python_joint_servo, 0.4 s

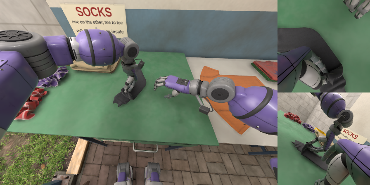R joints 50 67 -41 127 77 -29 -17, 431 -112 902, 23 35 -91, 48 77 42, 51, tips 15 13 125, 21 80 126, 4 80 126, -12 81 122. L joints 114 20 -102 82 91 -84 25, 467 68 861, -57 42 -70, -57 41 71, 0, tips 16 -42 122, 21 -58 125, 4 -56 124, -12 -54 121. Torso joints 409. Base. Head 0 55. Camera 166 0 1278, 57 0 -82, 0 -100 0
right.servo_j([0.867, 1.166, -0.714, 2.222, 1.343, -0.508, -0.293])
right.gripper.move(0.051)
right.move_thumb(0.015, 0.013, 0.125)
right.move_index(0.021, 0.080, 0.126)
right.move_middle(0.004, 0.080, 0.126)
right.move_ring(-0.012, 0.081, 0.122)
left.servo_j([1.987, 0.353, -1.782, 1.425, 1.596, -1.462, 0.444])
left.gripper.move(0.000)
left.move_thumb(0.016, -0.042, 0.122)
left.move_index(0.021, -0.058, 0.125)
left.move_middle(0.004, -0.056, 0.124)
left.move_ring(-0.012, -0.054, 0.121)
torso.move(0.409)
base.move(0.000, 0.000, 0.000)
head.move(-0.001, 0.961)

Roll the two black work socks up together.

right.servo_j([0.866, 1.166, -0.714, 2.223, 1.342, -0.507, -0.292])
right.gripper.move(0.052)
right.move_thumb(0.015, 0.013, 0.124)
left.servo_j([1.955, 0.284, -1.789, 1.291, 1.625, -1.508, 0.379])
left.move_thumb(0.017, -0.052, 0.118)
left.move_index(0.020, -0.050, 0.122)
left.move_ring(-0.012, -0.055, 0.121)
base.move(0.000, 0.000, -0.001)
